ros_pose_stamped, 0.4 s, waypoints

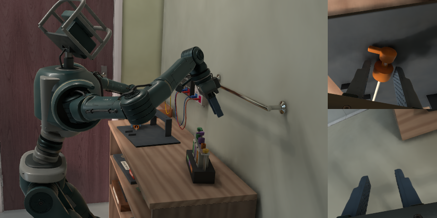R 510 -350 356, 46 -12 -88, 16 99 -5, 40. L 432 590 31, 10 -39 -91, 96 -20 20, 36. Base. Camera -46 -1569 689, 28 93 -24, 96 -27 5
right_pose: {position: {x: 0.5096, y: -0.3502, z: 0.3560}, orientation: {x: 0.073, y: 0.967, z: -0.042, w: 0.242}}
right_gripper: {position: 0.0399}
left_pose: {position: {x: 0.4320, y: 0.5901, z: 0.0314}, orientation: {x: 0.770, y: 0.603, z: -0.082, w: 0.192}}
left_gripper: {position: 0.0365}
base: {forward: 0.0000, left: 0.0000, turn_left: 0.000}

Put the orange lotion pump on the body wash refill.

left_pose: {position: {x: 0.4323, y: 0.5896, z: 0.0364}, orientation: {x: 0.770, y: 0.603, z: -0.082, w: 0.192}}
left_gripper: {position: 0.0229}
base: {forward: -0.0001, left: 0.0001, turn_left: 0.000}
